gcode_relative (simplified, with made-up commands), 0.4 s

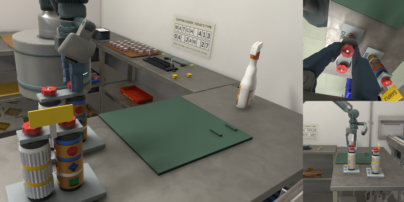R 544 -359 196, 1 0 -100, 94 -34 1, 32. Camera 1083 -843 477, -48 78 -41, 83 55 7

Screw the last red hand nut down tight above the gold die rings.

G91 G1 X-10.5 Y-7.7 Z-0.1 A0.0 B0.0 C-48.6 S22.0
